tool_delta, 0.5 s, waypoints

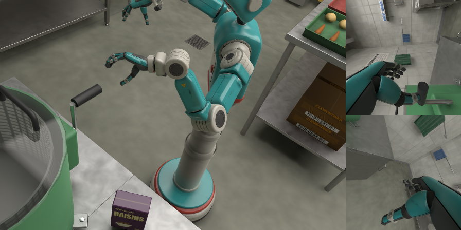R -26 538 919, 0 100 0, -100 0 5, 63, tips 10 -8 81, 14 69 82, 3 70 83, -8 70 80, -19 69 68. L -53 521 614, -68 66 -32, 68 42 -60, 46, tips 10 -3 82, 14 -59 82, 3 -58 83, -8 -59 80, -19 -60 72. Camera 1698, 13 72 68, 98 -18 0

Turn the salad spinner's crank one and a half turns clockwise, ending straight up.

R500501500 L509499487501496502501t500500500i500500500r500500500l500501500
